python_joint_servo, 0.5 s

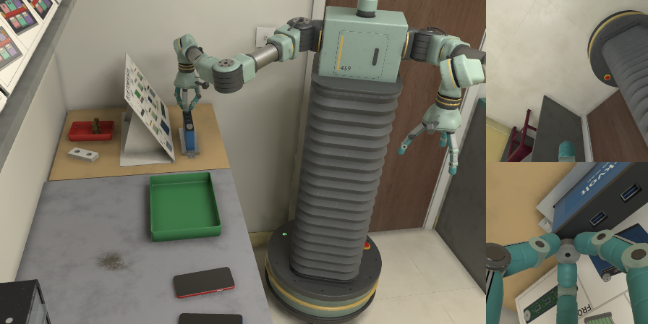R joints 80 29 96 114 63 113 54, 147 -614 117, 2 -2 -100, 59 -81 2, 16, tips 0 -15 147, 14 8 146, -15 9 146. L joints 98 36 -86 91 -126 122 -77, 534 198 258, 0 0 -100, 0 -100 0, 142, tips 0 82 147, 71 -41 147, -71 -41 147. Torso joints 479. Base. Camera 1713 -145 929, -83 -13 -54, -18 98 3
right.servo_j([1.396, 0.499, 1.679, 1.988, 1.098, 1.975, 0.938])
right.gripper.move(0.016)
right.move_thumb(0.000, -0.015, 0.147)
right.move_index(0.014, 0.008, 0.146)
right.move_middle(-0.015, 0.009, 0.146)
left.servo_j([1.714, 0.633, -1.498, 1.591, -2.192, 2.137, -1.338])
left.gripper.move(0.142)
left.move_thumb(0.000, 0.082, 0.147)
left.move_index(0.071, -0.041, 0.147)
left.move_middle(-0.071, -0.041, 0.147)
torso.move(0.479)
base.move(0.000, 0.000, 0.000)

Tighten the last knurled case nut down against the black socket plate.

right.servo_j([1.211, 0.491, 1.614, 1.984, 1.006, 2.291, 2.035])
right.gripper.move(0.001)
right.move_thumb(0.000, -0.006, 0.143)
right.move_index(0.002, 0.004, 0.141)
right.move_middle(-0.005, 0.001, 0.141)
left.servo_j([1.713, 0.634, -1.497, 1.593, -2.192, 2.137, -1.336])
